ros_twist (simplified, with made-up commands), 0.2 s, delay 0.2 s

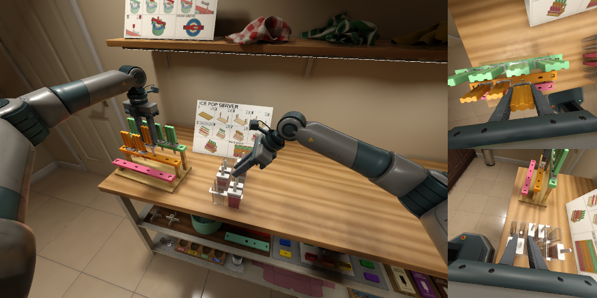R 600 91 1040, 1 57 -82, 100 -1 0, 26. L 663 495 1071, -5 1 -100, -11 -99 0, 46. Base. Head 14 37. Camera 141 24 1491, 77 20 -60, 25 -97 0

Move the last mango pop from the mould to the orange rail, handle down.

right_twist: {linear: {x: 0.001, y: -0.001, z: -0.090}, angular: {x: 0.00, y: 0.00, z: 0.00}}
right_gripper: {position: 0.026}
left_twist: {linear: {x: 0.002, y: 0.001, z: -0.012}, angular: {x: 0.01, y: -0.04, z: 0.00}}
left_gripper: {position: 0.042}
cmd_vel: {linear: {x: 0.000, y: 0.000}, angular: {z: 0.00}}
head: {pan: 0.00, tilt: 0.00}
